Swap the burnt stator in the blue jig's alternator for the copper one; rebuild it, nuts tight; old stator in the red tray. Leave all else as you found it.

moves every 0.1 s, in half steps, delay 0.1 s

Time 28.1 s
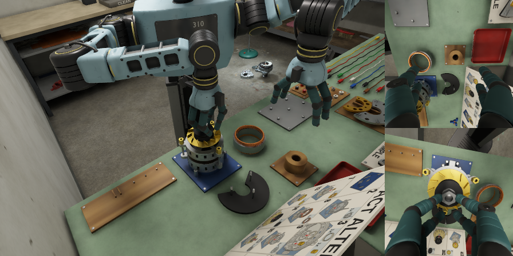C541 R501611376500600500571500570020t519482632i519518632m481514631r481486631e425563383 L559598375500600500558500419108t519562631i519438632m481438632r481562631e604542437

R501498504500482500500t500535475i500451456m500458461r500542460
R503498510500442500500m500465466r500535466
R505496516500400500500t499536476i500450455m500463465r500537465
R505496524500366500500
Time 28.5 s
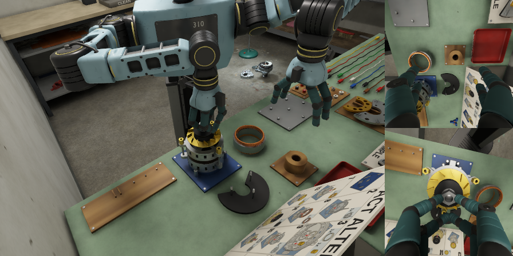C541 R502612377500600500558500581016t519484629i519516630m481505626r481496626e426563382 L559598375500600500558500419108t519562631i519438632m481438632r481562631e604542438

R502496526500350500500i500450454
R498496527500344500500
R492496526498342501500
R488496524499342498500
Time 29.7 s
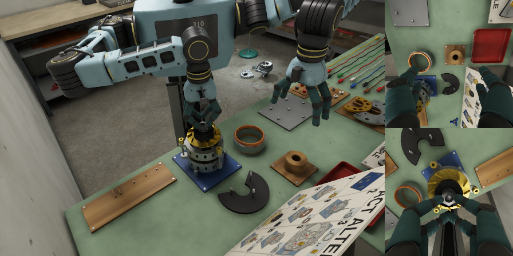C541 R496611384500600500406500466016t518484629i519516630m481504626r481496626e420567383 L559598375500600500558500419108t519562631i519438632m481438632r481562631e604542437

R481496485500342500500
R485496481500342500500
R491496479500342500500
R496496478500342500500
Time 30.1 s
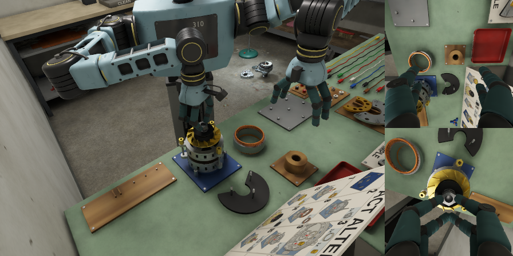C541 R493611381499600500465500406016t518484629i519516630m481504626r481496626e418568383 L559598375500600500558500419108t519562631i519438632m481438632r481562631e604542438

R500496477500342500500
R507496480500340500500
R511496481502340499500
R516496485502340499500t501536477i499450453r500537464
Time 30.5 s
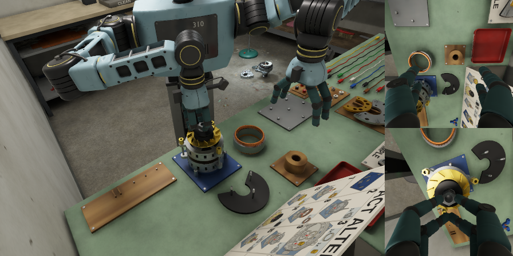C541 R494611377499600500549500413016t518484629i519516630m481504626r481496626e419569383 L559598375500600500558500419108t519562631i519438632m481438632r481562631e604542438

R517496489500350500500
R514496495500390500500
R507496500500436500500
hold
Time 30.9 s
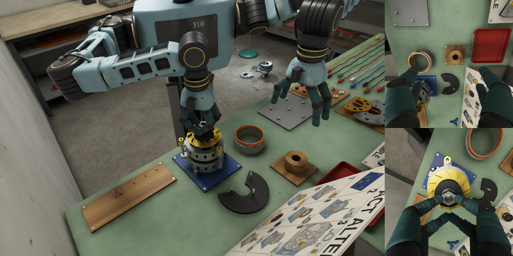C541 R496611375500600500595500469016t519484630i519516630m481504626r481496626e422569383 L559598375500600500558500419108t519562631i519438632m481438632r481562631e604542438

hold
hold
hold
R497496502500504500500t500528485i499457468m500470476r500531475
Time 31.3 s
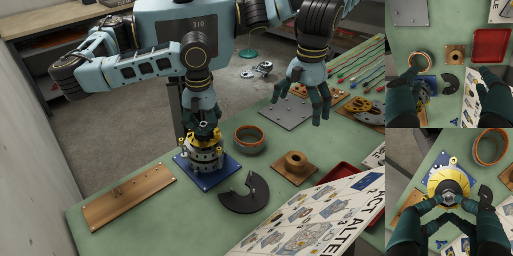C541 R497611375500600500597500476016t519484630i519516630m481504626r481496626e422569382 L559598375500600500558500419108t519562631i519438632m481438632r481562631e604542438

R497496502500508500500t500510496i499483492m500488493r500512493
R497496502500512500500t500499500i500501500m500501500r500499500
R497496502500512500500t500497500i500503500m500503500r500497500
R497498502500512500500t500496500i500505500m500504500r500496500
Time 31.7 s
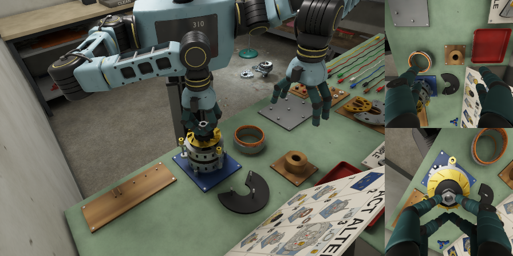C541 R497611375500600500596500471022t519481630i519519631m481507626r481493627e422569383 L559598375500600500558500419108t519562631i519438632m481438632r481562631e604542438

R495498504500520500500t500489501i500511500m500516503r500484503
R489500506500556500500t500487501m500518504r500482504
R485500509500598500500t500494500i500506500m500516503r500484503
R482500516500630500500m500510502r500490502
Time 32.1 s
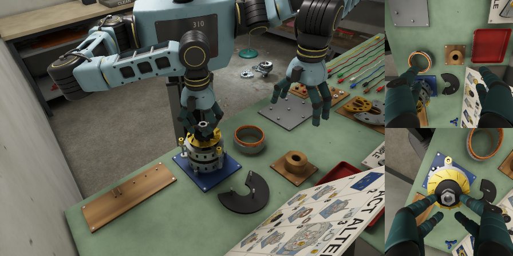C541 R496611376500600500586500448043t519469631i519528631m481523630r481477630e421569383 L559598375500600500558500419108t519562631i519438632m481438632r481562631e604542437

R483500521500646500500t500502500
R485498524500652500500e487494503
R489498526500654500500r500498500e491492502
R495498526500654500500e496492501
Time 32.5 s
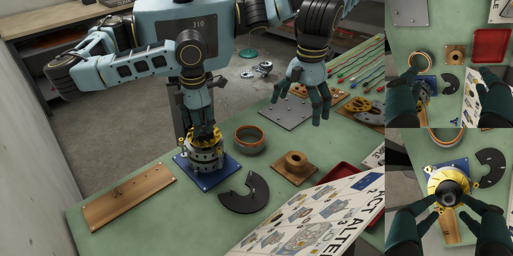C541 R493611379499600500522500402041t519471631i519529631m481528631r481472631e418568383 L559598375500600500558500419108t519562631i519438632m481438632r481562631e604542438

R501500524500654500500r500499500e500496500
R505500524499654498500m500501500e507494500
R510500523499654498500e512492499
R515498519500654500500
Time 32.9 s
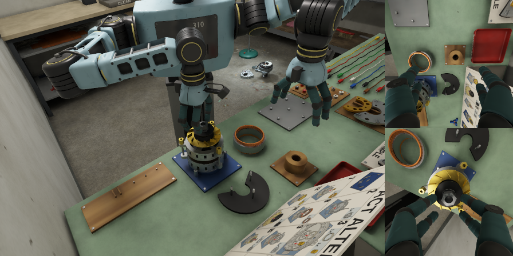C541 R494611382500600500441500419041t519471631i519529631m481528631r481471631e419567383 L559598375500600500558500419108t519562631i519438632m481438632r481562631e604542438

R518498517502654499500
R520500513502656499500
R520500507500656500500
R521498501500654500500
